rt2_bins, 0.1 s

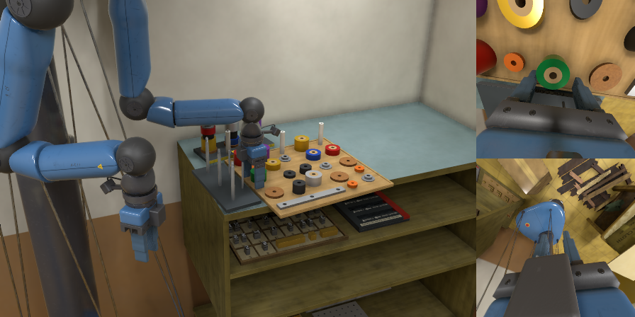R 240 -239 124, 0 0 -100, -15 -99 0, 30. L 375 288 21, 2 2 -100, 61 -79 0, 70. Base. Camera 623 -1094 808, -19 87 -46, 98 20 -1

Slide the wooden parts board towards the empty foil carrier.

0 128 128 128 128 128 128 173 128 128 128 128 128 128 65 128 128 128
